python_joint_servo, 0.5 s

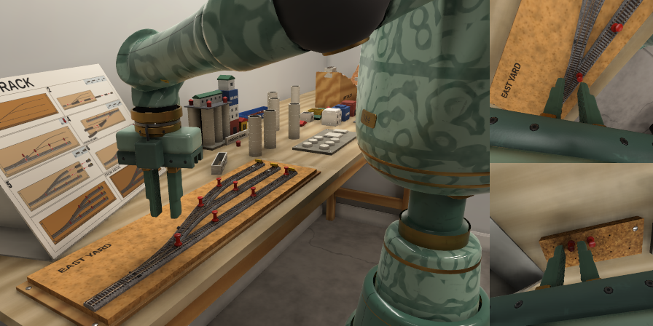R joints 64 42 -71 54 -133 90 24, 542 -404 34, 0 0 -100, -63 -77 0, 20. L joints 75 21 -93 79 -133 93 -78, 496 101 68, 0 0 -100, -94 33 0, 21. Torso joints 425. Base. Camera 434 662 318, -10 -94 -31, -99 11 -3
right.servo_j([1.109, 0.731, -1.247, 0.950, -2.327, 1.566, 0.419])
right.gripper.move(0.020)
left.servo_j([1.313, 0.373, -1.615, 1.374, -2.320, 1.617, -1.358])
left.gripper.move(0.021)
torso.move(0.425)
base.move(0.000, 0.000, 0.000)

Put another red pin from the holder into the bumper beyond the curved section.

right.servo_j([1.089, 0.697, -1.242, 0.886, -2.317, 1.528, 0.402])
right.gripper.move(0.000)
